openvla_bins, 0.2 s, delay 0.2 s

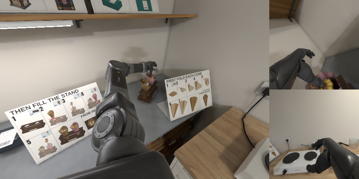R 462 381 -112, 15 -1 99, 90 -41 -14, 63, tips 15 8 125, 24 85 125, 6 85 125, -10 41 66, -22 39 60. L 173 -178 943, 29 38 88, -42 88 -24, 90, tips 15 6 124, 24 -99 125, 6 -99 125, -10 -40 66, -21 -39 60. Base. Head 75 36. Camera 615, 0 -80 -59

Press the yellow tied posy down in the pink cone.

128 128 128 128 128 128 166 128 128 128 128 128 128 128 128 128 128 128 128 128 128 128 128 129 126 128 128 128 240 128 128 128 128 128 128 128 128 128 128 128 128 128 128 128 128 128 128 128 128
